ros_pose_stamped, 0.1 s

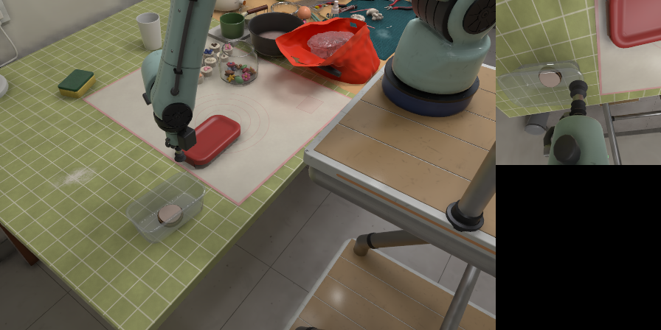R 614 298 853, 0 0 -100, 0 -100 0, 40. Camera 137 684 1455, 42 -55 -72, -80 -61 -1
pose: {position: {x: 0.6140, y: 0.2979, z: 0.8526}, orientation: {x: -1.000, y: 0.000, z: -0.002, w: 0.002}}
gripper: {position: 0.0400}

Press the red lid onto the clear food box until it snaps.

pose: {position: {x: 0.6336, y: 0.2474, z: 0.8535}, orientation: {x: -1.000, y: 0.000, z: -0.001, w: 0.001}}
